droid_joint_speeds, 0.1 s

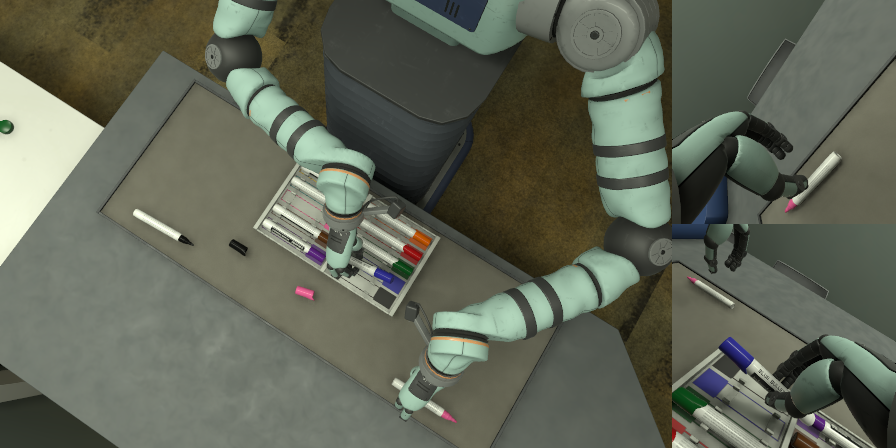R joints 49 8 -58 93 46 -94 110, 433 121 900, -10 34 -94, 100 3 -9, 11, tips 12 27 104, 18 50 106, 3 51 106. L joints 41 54 -38 93 59 -80 60, 560 314 915, -1 14 -99, -100 1 2, 30, tips 13 -18 104, 17 -61 105, 4 -61 105. Torso joints 305. Base. Camera 556 161 1893, -16 -10 -98, -54 84 0

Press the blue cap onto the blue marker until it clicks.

[0.36, -0.54, -0.42, -0.66, 0.07, -0.72, 0.22, 1.00, 0.009, 0.001, 0.007, 0.000, 0.000, 0.000, 0.000, 0.000, 0.000, -0.20, 0.10, 0.15, -0.46, 0.26, 0.75, -0.62, 0.63, 0.000, 0.000, 0.000, 0.000, 0.000, 0.000, 0.000, 0.000, 0.000, -0.007, 0.000, 0.000, 0.00]
